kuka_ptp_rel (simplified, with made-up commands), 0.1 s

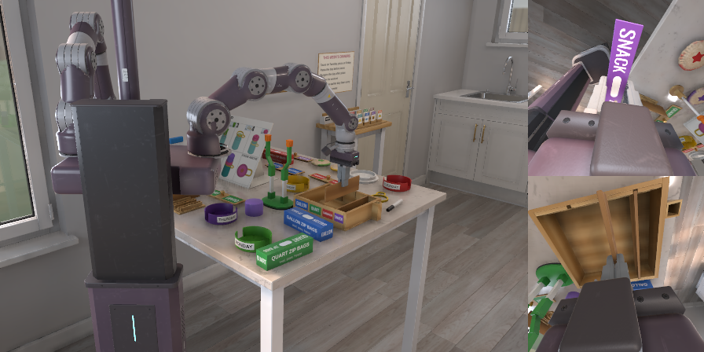R joints 60 57 18 59 0 46 -14, 318 -639 1007, 0 -1 -100, -72 -69 0, 5. L joints 4 15 29 117 -1 19 56, 355 209 1070, -1 1 -100, 86 -51 -1, 33. Torso joints 874. Base. Camera -1260 -354 1555, 95 0 -32, 0 -100 0

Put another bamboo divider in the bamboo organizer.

R: PTP_REL {A1 -0.15, A2 -0.05, A3 0.20, A4 0.20, A5 -0.01, A6 -0.35, A7 0.15}
R: GRIP(0.0)
L: GRIP(30.1)
